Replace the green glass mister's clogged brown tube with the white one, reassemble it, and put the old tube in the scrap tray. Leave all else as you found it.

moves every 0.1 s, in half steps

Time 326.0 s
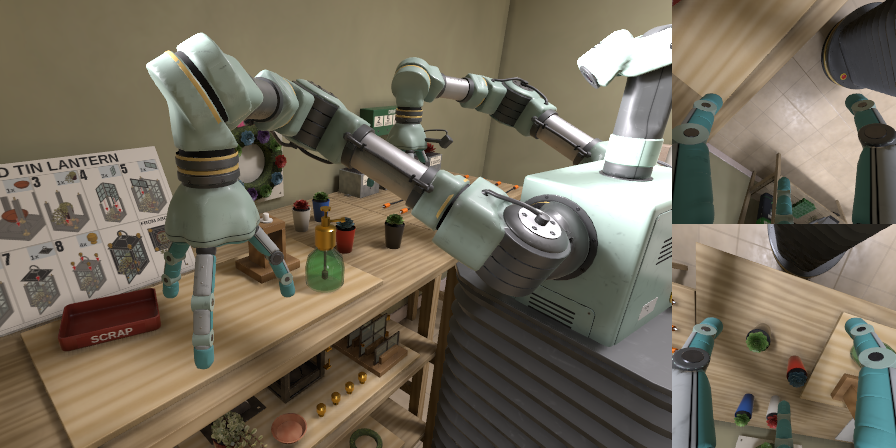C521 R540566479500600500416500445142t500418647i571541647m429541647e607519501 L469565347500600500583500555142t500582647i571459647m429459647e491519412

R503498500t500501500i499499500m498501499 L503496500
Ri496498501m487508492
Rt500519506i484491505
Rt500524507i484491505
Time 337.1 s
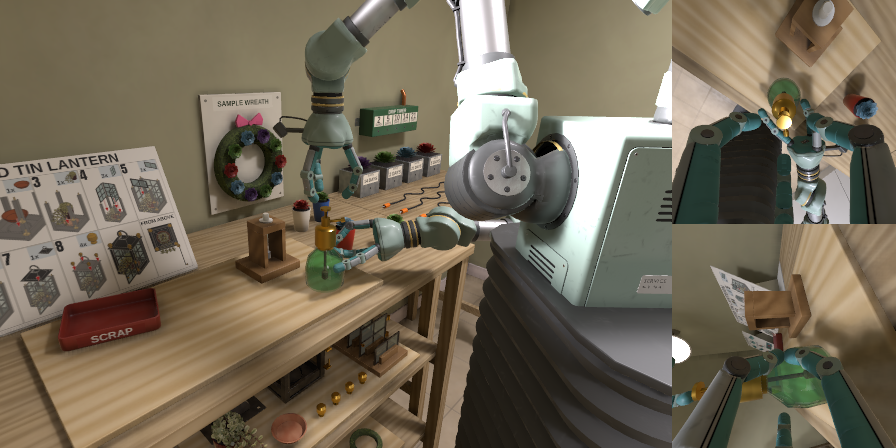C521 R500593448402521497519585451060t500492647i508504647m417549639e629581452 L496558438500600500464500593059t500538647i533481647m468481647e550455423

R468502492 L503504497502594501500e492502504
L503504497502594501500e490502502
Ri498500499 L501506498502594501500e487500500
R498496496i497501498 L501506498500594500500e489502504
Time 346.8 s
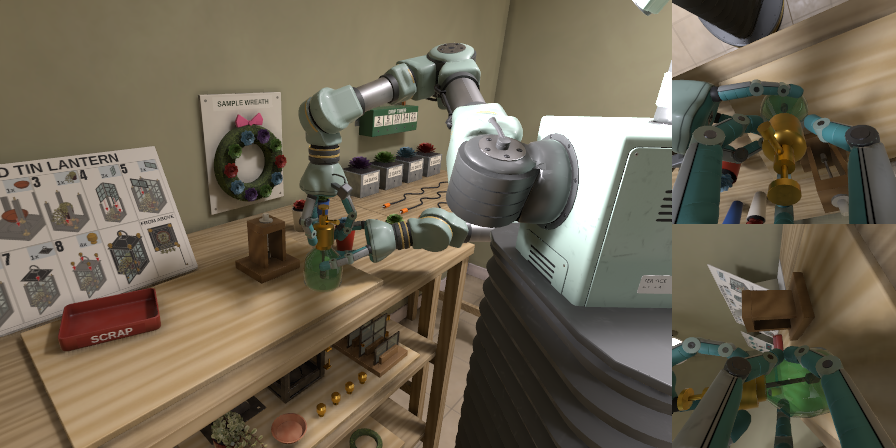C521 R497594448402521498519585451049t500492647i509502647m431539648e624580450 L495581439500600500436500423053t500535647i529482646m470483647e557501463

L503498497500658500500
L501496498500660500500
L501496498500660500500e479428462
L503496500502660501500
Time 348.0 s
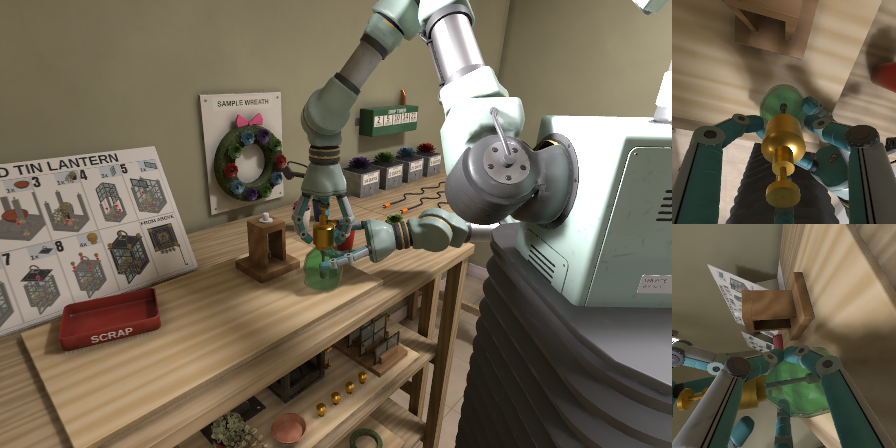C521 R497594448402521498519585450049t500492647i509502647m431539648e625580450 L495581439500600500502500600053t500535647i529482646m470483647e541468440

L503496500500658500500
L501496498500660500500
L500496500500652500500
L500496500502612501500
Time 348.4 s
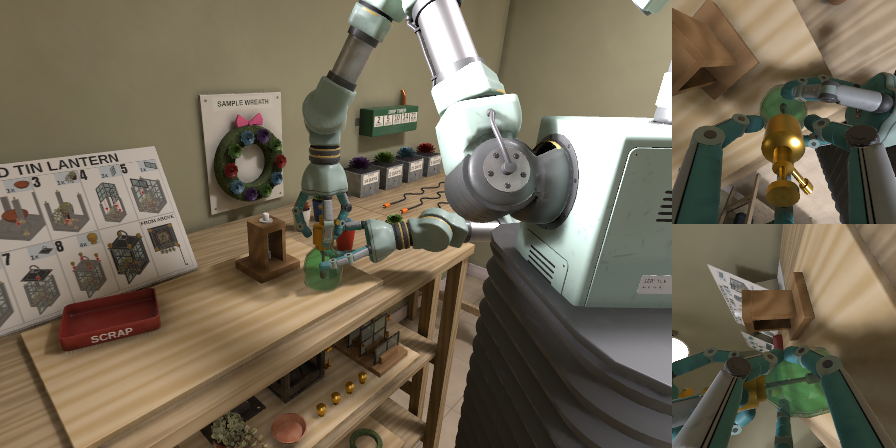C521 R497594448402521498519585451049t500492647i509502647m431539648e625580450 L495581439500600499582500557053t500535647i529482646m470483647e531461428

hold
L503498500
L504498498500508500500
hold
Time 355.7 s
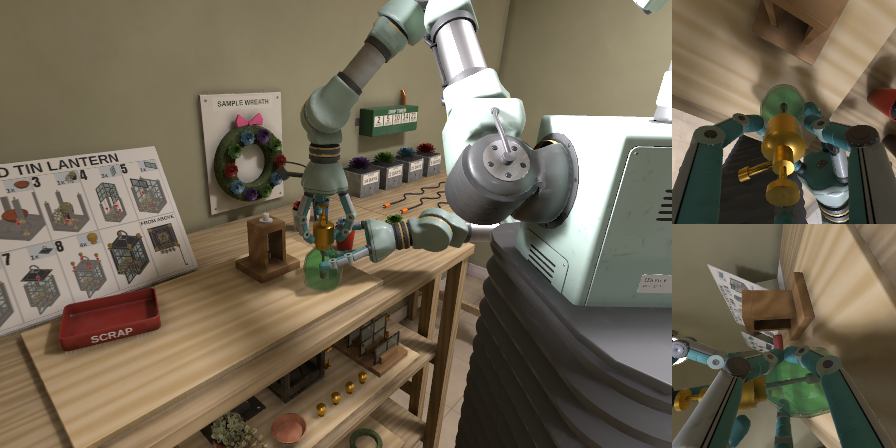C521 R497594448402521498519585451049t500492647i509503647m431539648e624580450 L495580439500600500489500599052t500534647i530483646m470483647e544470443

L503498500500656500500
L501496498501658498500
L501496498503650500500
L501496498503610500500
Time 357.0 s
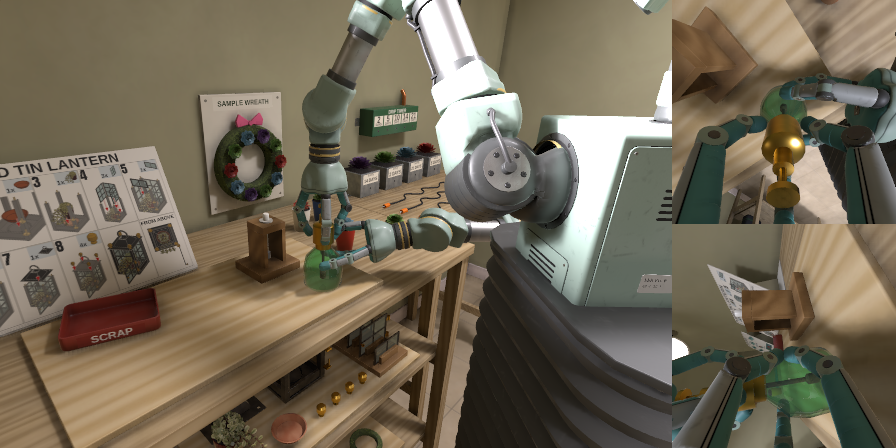C521 R497594448402521498519585451049t500492647i509503647m431539648e625580450 L495580439500600500580500560043t500529647i526485646m474485647e530461428

Lt500495500i496502500m501500500
Lt500495500i496502500
Lt500495498i495503498m508504497
L503498497500492500500t500487494i483510492m520512491
L501498496500454500500t500482492i477514488m526515487
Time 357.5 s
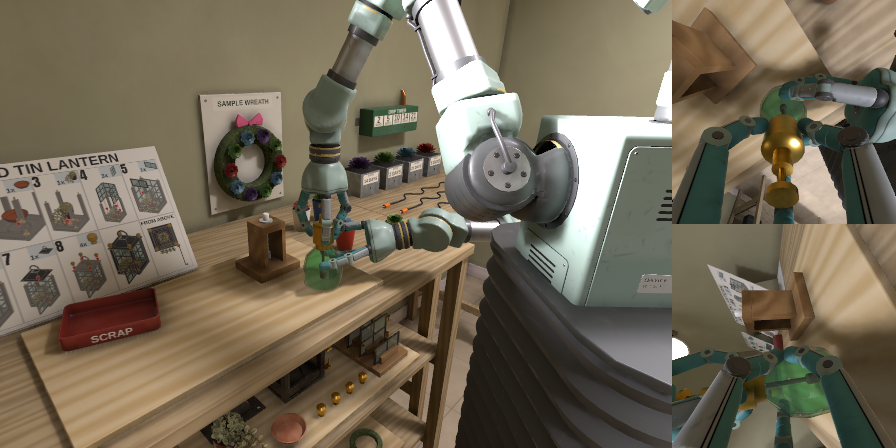C521 R497594448402521498519585451049t500492647i509503647m431539648e625580450 L495580439500600500580500560038t500526646i524486646m476486647e531461428

L503496497500408500500
L501496498500372500500i477512489m523514488
L501496498500354500500
L501496498500348500500
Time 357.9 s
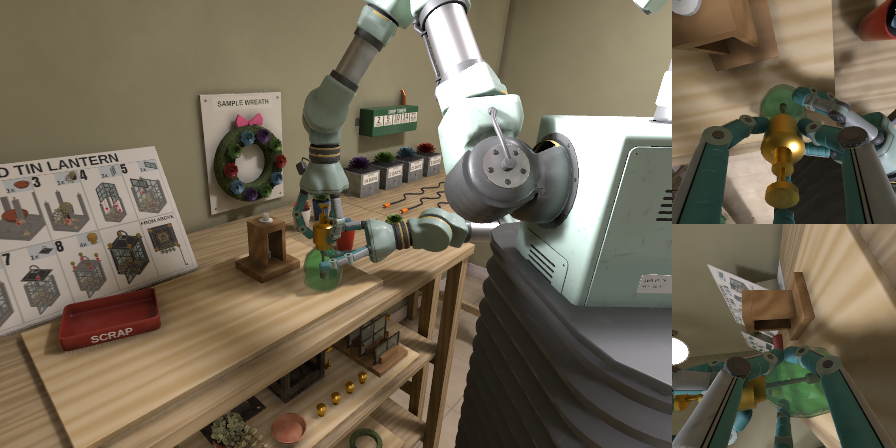C521 R497594448402521498519585451049t500492647i509503647m431539648e625580450 L495580439500600500535500594037t500526646i524487646m477486646e537464435

L501496498502346501500t500480491i474513486m525516486
L501496498502346501500t500478489i471515483m528517483
L501496498500346500500t500475488i468516481m531518481
L503496500500346500500
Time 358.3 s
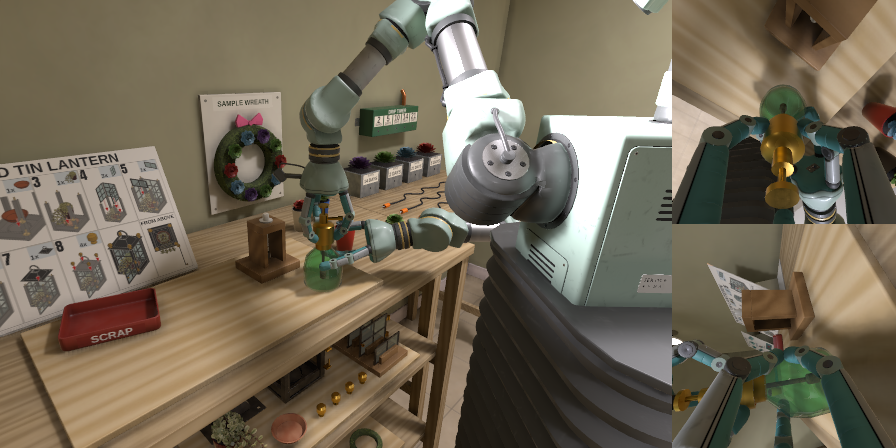C521 R497594448402521498519585451049t500492647i509503647m431539648e625580450 L495580439500600500454500589036t500525646i524487646m477487646e546473446

L503494500500344500500
L504494498500344500500t500478489i471515483m528517483
L504496498500344500500t500481491i474513486m525515486
L503496497500344500500t500478489i471515483m528517483e532574546
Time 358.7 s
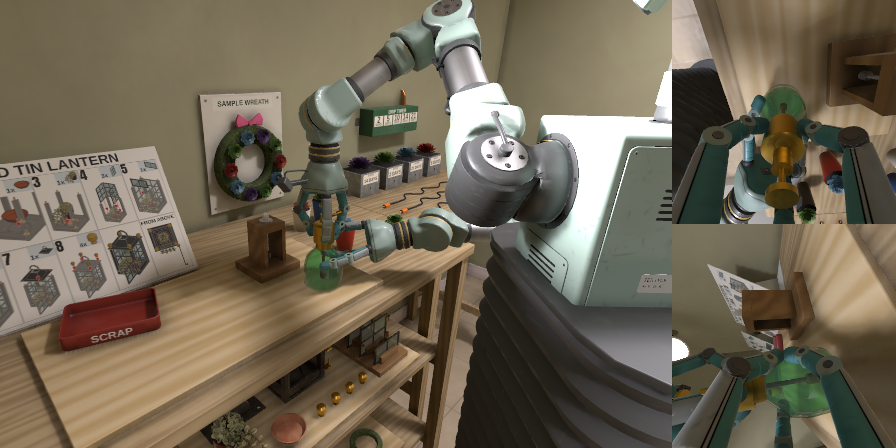C521 R497594448402521497519585450049t500492647i509503647m431539648e625580450 L495580439500600500403500525036t500525646i524487646m477487646e553485455

L501496498500344500500t500476488i469516481m531518481
L501496498500344500500
L503496500500344500500
L503496500500346500500e515578533
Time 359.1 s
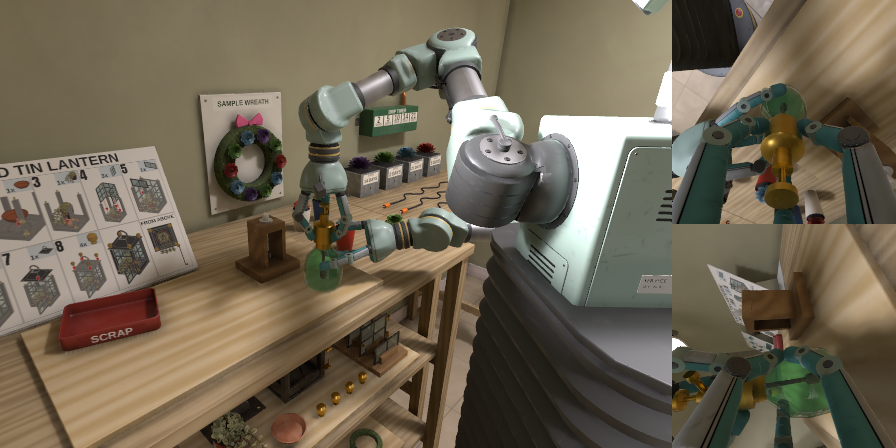C521 R497594448402521498519585450049t500492647i509503647m431539648e625580450 L495580439500600500417500445036t500525646i524487646m477487646e557497462

L503496500500344500500
L503496500500344500500
L501496498502344501500e505574522
L501496498502344501500
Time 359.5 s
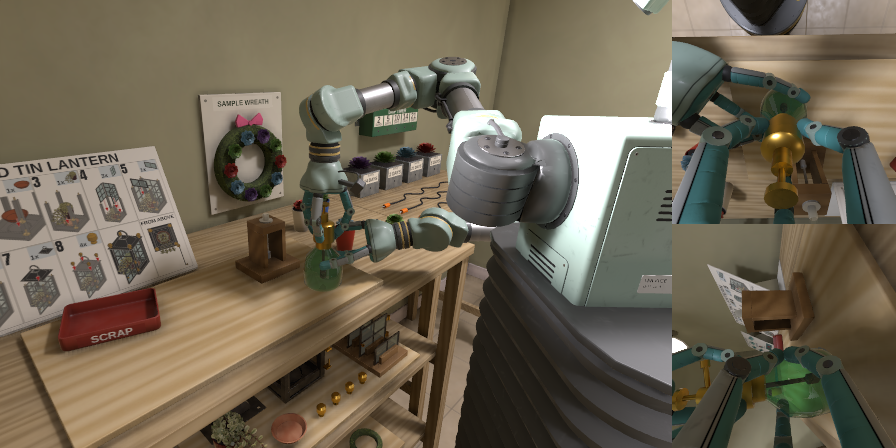C521 R497594448402521498519585450049t500492647i509503647m430538648e625580450 L495580439500600499475499403036t500525646i523487646m477487646e559509466

L501496498502344501500
L501496498503344500500
L501494498501344498500e491572514
L501492498501344498500
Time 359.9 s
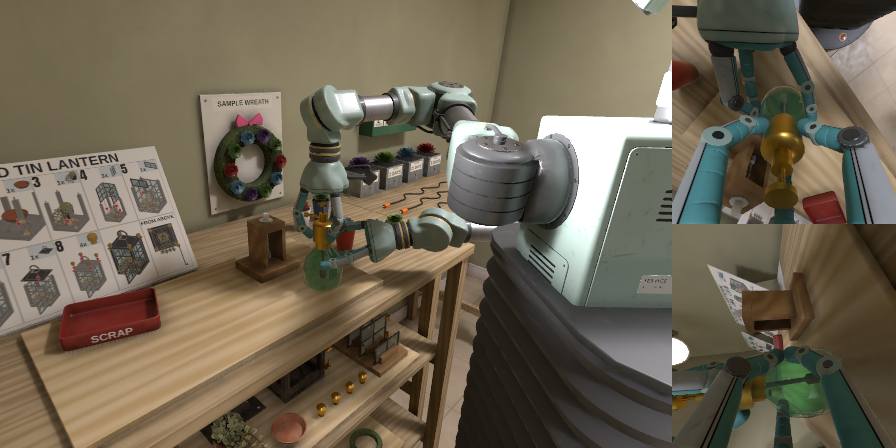C521 R497594448402521498519585450049t500492647i509503647m431538648e624580450 L495580439500600500564500423036t500525646i523487646m477487646e558520469

L501488498500352500500
L501490498500390500500
hold
hold
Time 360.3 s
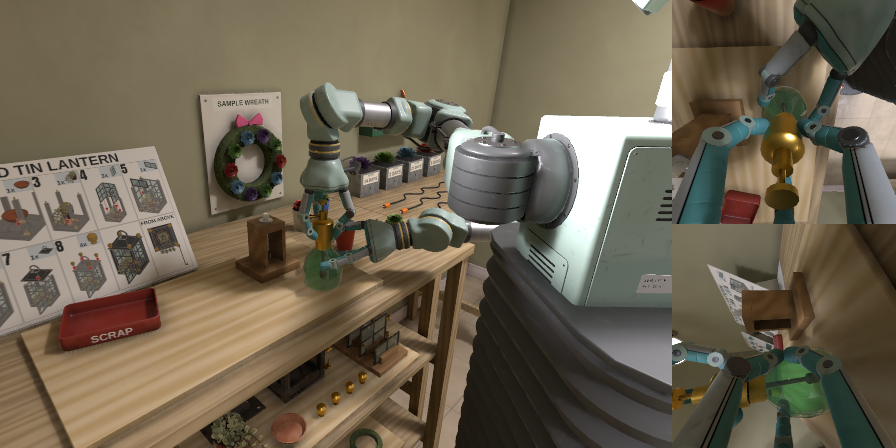C521 R497594448402521498519585451049t500492647i509503647m431539648e624580450 L495579439500600500597500478036t500525646i523486646m476487646e557528470

Lt500479490i472515484m529516483
Lt500483493i477512489m523512488
hold
L503492497
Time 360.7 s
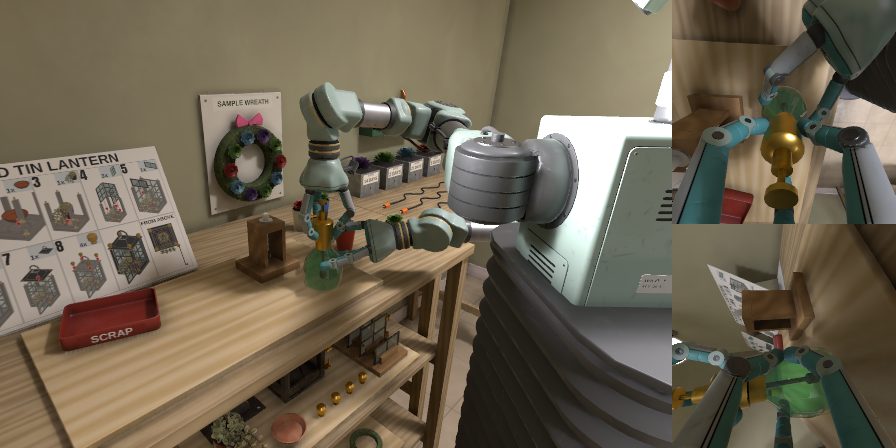C521 R497594448402521498519585451049t500492647i509503647m431539648e624580450 L495578439500600500598500481037t500525646i523486646m476487646e557529470

L503468497m524513488e504474498
L498442493502504501500e499444494
L478430467502524501500e472416490
L455432435500546500500t500482492i476513487m525513487e437396482
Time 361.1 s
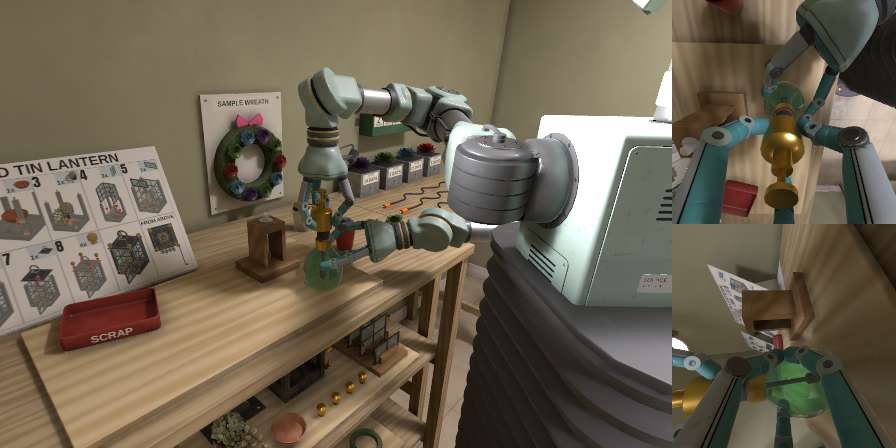C521 R497594448402521498519585451049t500492647i509503647m431539648e624580450 L494571437500600500597500476037t500525646i523486646m476487646e556522469

L433450405500568500500t500480490i473515484m528515484
L420472386500580500500t500477489i470516482m531517482
L417500381500586500500t500476488i469517481m532517480
L418526382499584502500
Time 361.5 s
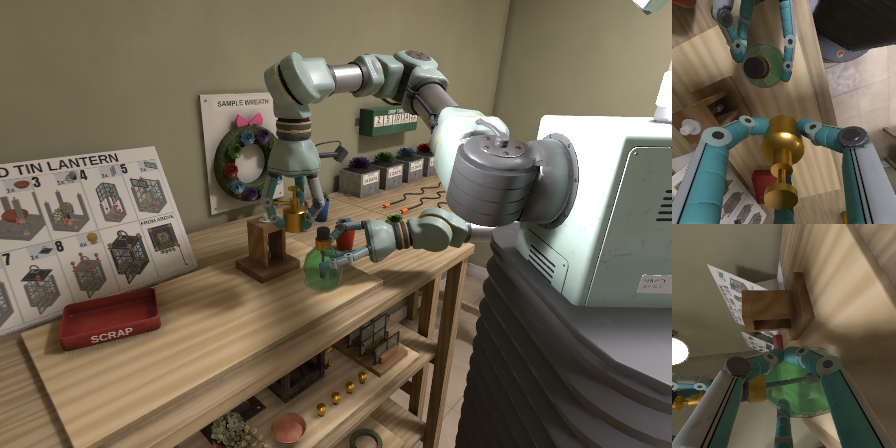C521 R497594448402521498519585451049t500492647i509503647m431539648e624580450 L481567420501600501579500438036t500525646i523486646m477486646e538505464

L431562400499572502500
L447594423499558502500e391528473
L468622451499536502500
L484636472499520502500
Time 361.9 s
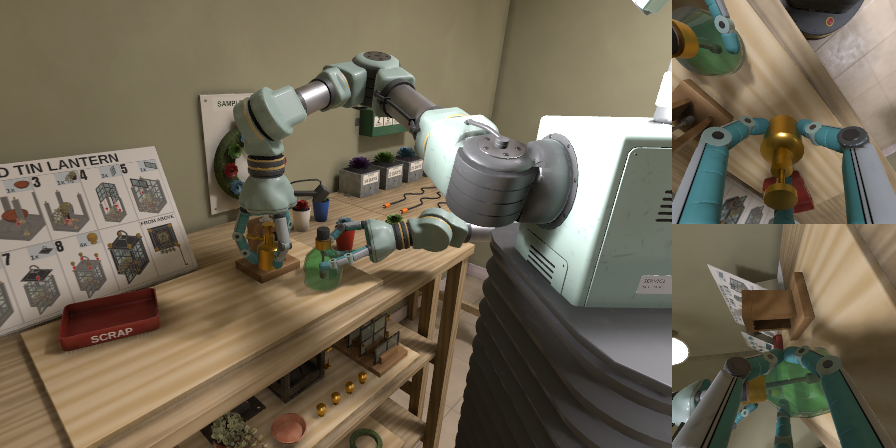C521 R497594448402521498519585451049t500492647i509503647m431539648e625580450 L472582409501600500557500418036t500525646i523486646m477486646e519506459

L496636486
L501626493
L504598495
L504570495
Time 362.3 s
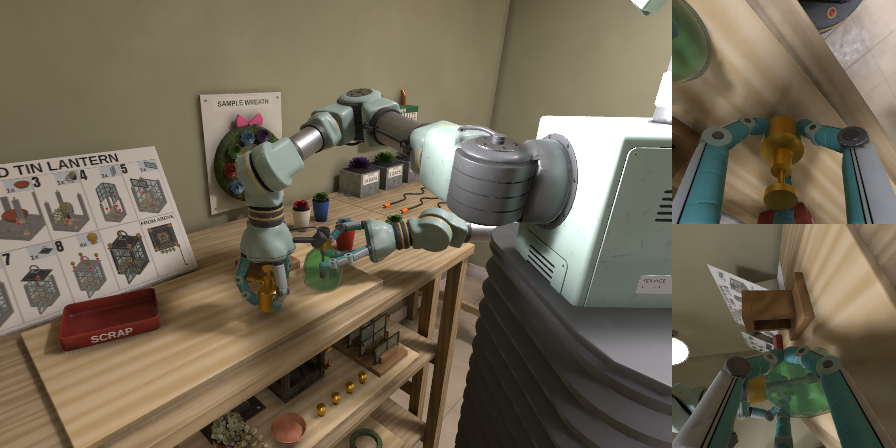C521 R496594448402521498519585450049t500492647i509503647m431539648e625580450 L472602408500600500555500417036t500525646i523486646m477486646e514523460

L503538497
hold
hold
hold
hold
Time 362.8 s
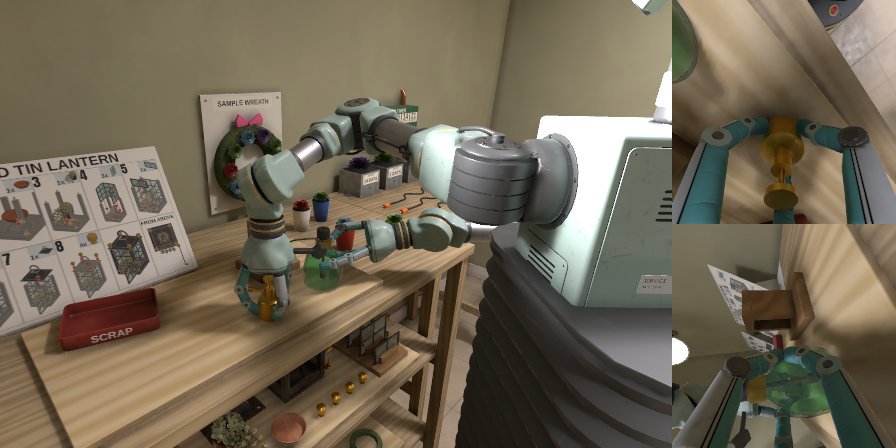C521 R497594448402521498519585451049t500492647i509503647m431539648e625580450 L472605408500600500555500417036t500525646i523486646m477486646e513528461

L501498498500498500500t500488495i483509492m518509492
L501498498500496500500t500499500i499500500m501500500
Lt500501500i501499500m499499500
Lt500502500i502499500m498499500
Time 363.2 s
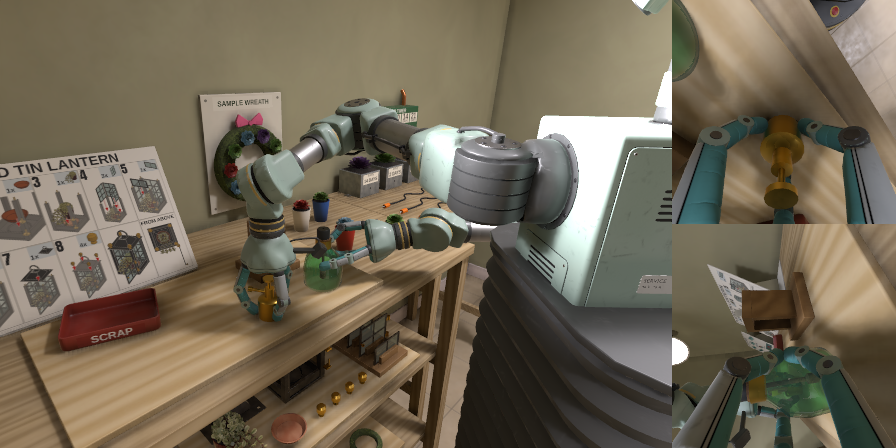C521 R497594448402521498519585451049t500492647i509503647m431539648e625580450 L472605408500600500557500418041t500527646i525485646m475485647e513528461

Lt500503500i502499500m498499500
L501498498500496500500t500508500i506497500m494497500
L503494497500480500500t500509500i507497500m494497500e505498504
L503486497500460500500i504498500
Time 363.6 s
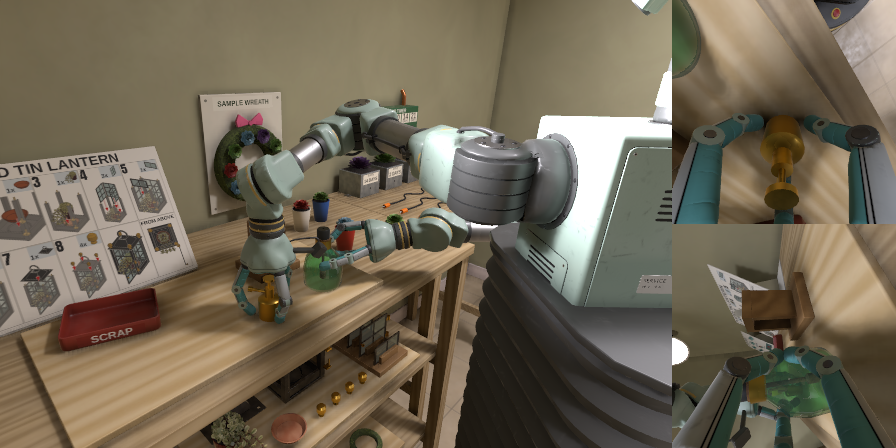C521 R497594448402521498519585451049t500492647i509503647m431539648e625580450 L472605408500600500561500421055t500535646i531482646m469482647e513528461

L503462497500450500500i502499500
L501434498502450501500
L501402498502464501500
L503378500
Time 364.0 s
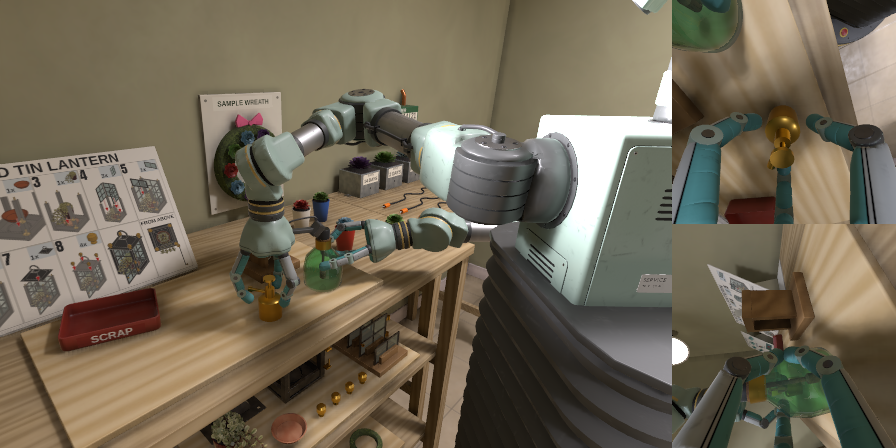C521 R497594448402521498519585451049t500492647i509503647m431539648e625580450 L472595408500600500578500437057t500537646i532482646m468482647e514523461

L507364503
L516362513
L531376535e578410502
L549396560
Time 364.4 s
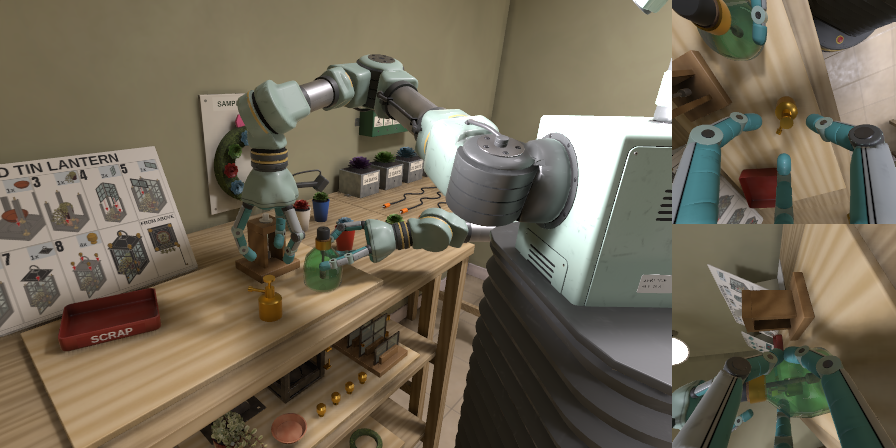C521 R497594448402521498519585451049t500492647i509503647m431539648e625580450 L474575411500600501579501439057t500537646i532482646m468482647e521507460

L566428584
L579458600500502500500
L585482608
L585494608
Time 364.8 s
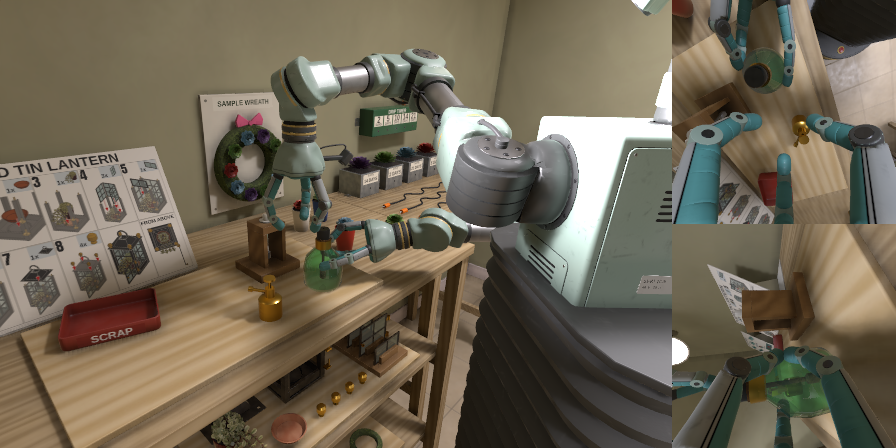C521 R497594448402521498519585451049t500492647i509503647m431539648e625580450 L486568427499600500579501439057t500537646i532482646m468482647e542504464

L574500593e618532516
L560502572
L539502544
hold
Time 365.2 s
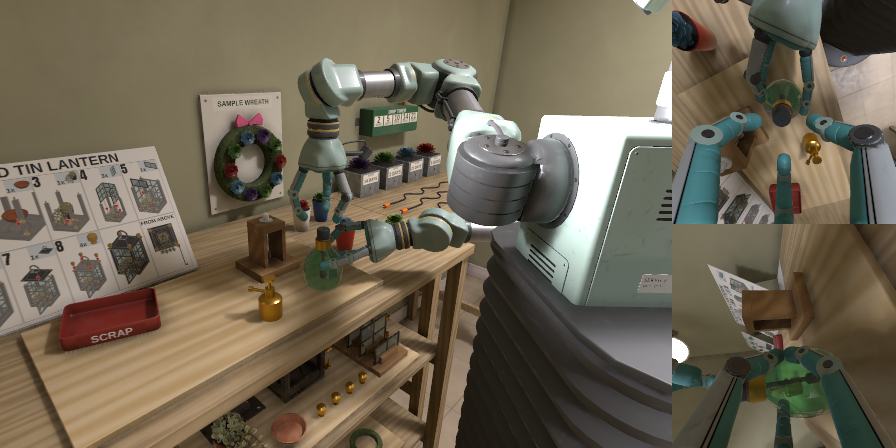C521 R497594448402521498519585451049t500492647i509503647m431539648e624580450 L495569438499600500579500439057t500537646i532482646m468482647e558508466

hold
L504498501
hold
hold
L501508498t500497500i497502500m504502500
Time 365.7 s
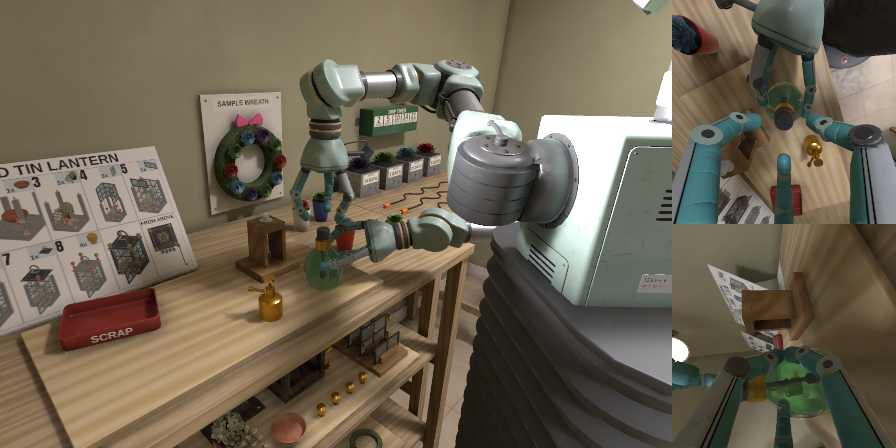C521 R497594448402521498519585451049t500492647i509503647m431539648e624580450 L495569439500600500579500438057t500537646i532482646m468482647e559509466

L501518498t500496500i496502500m505503500
L501534498t500496500i496502500
L503544500t500496501i496502501m505503500
L503544500t500496501i496502501m505503500
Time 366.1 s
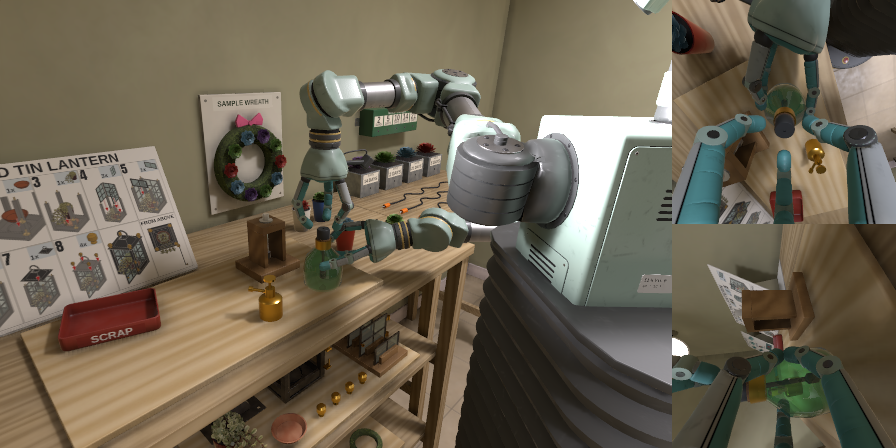C521 R497594448402521498519585450049t500492647i509503647m431539648e624580450 L495574439500600500579500438045t500531647i527484647m474485647e559513467

L501536498t500495500i496503500m505503500
L503522497t500494500i495503500m505503500
Lt500494500i495503500m505503500
L503502497t500495500i495503500m505503500
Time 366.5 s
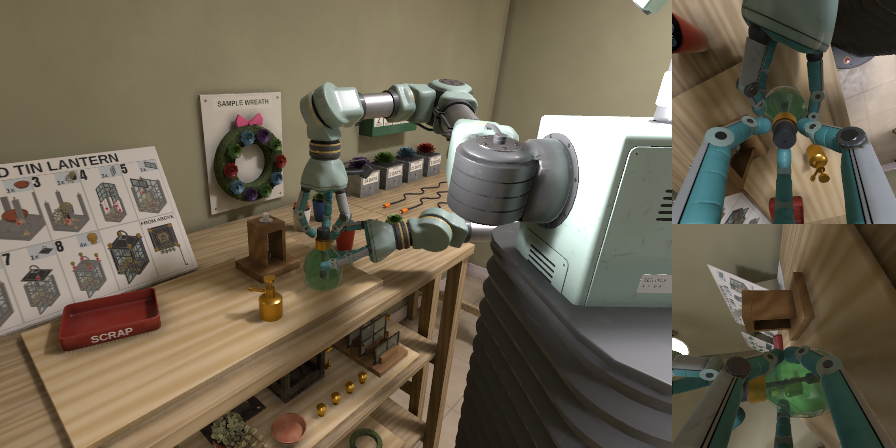C521 R497594448402521498519585451049t500492647i509503647m431539648e624580450 L495578439500600500579500438032t500524647i522488647m480489647e559518468

Lt500494500i495503500m505503500
Lt500494500i494503500m505503500
Lt500495500i495503500m505503500
Lt500499499i498501499m502501499
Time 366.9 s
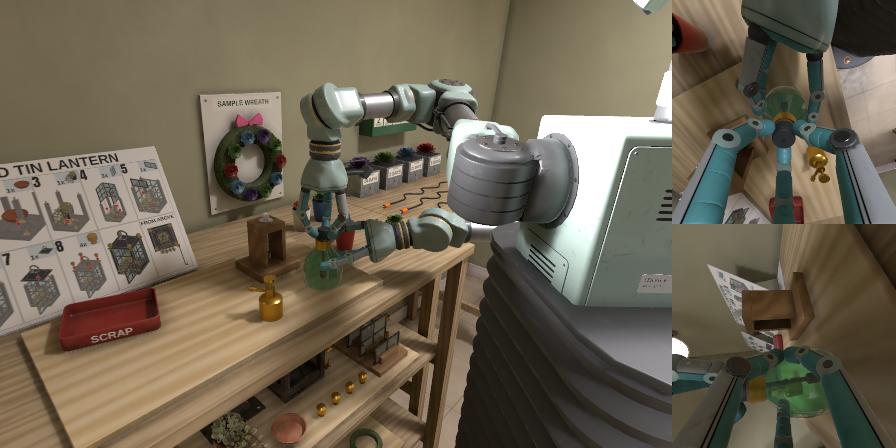C521 R497594448402521498519585451049t500492647i509503647m431539648e624580450 L495578439500600500579500438023t500520647i518490648m484491648e559518468

L501492498t500495497i493504496m507504496
L501470498t500491495i488507493m512507493
L497442495t500488495i485509492m515508492
L470432473500496500500i486508493e463436485
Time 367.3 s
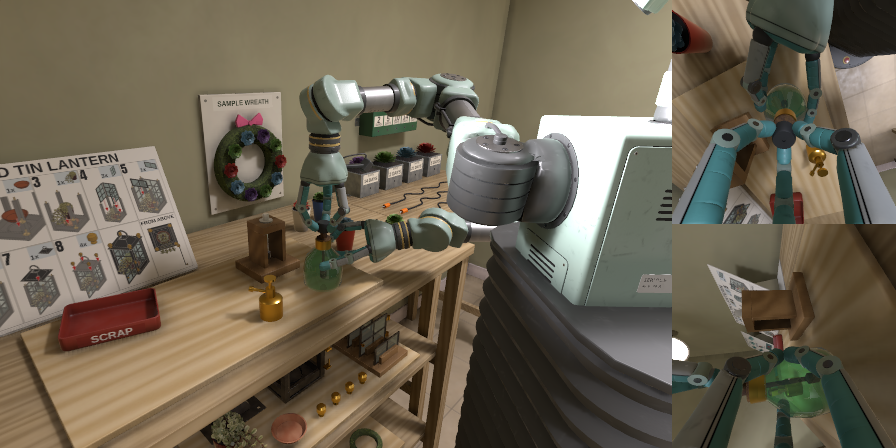C521 R497594448402521498519585450049t500492647i509503647m431539648e624580450 L495574439500600500579500438020t500519646i516490646m485491646e559515468

L438436447500490500500m514508493
L407456424500484500500m513508493
L389474412500480500500
L382488407500478500500
